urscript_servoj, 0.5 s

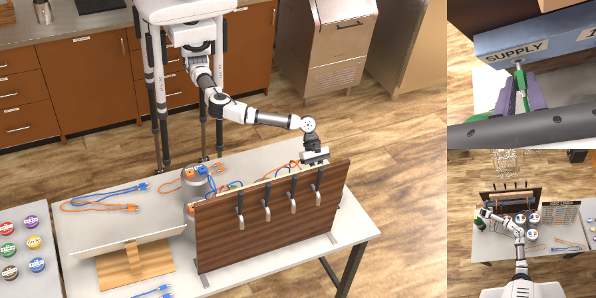R joints 9 95 -93 67 -120 69 66, 967 266 1013, 65 1 -76, -1 -100 -2, 17. Torso joints 676. Base. Camera 2010 -556 2450, -66 26 -71, 36 93 1
servoj([0.1554, 1.6528, -1.6177, 1.1660, -2.1022, 1.2033, 1.1489])
rq_move(214)
set_torso([0.676])
set_base([0.000, 0.000, 0.0000])

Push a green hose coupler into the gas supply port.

servoj([0.1357, 1.6486, -1.6165, 1.1163, -2.0958, 1.1888, 1.1205])
rq_move(255)
set_base([0.000, 0.000, -0.0001])
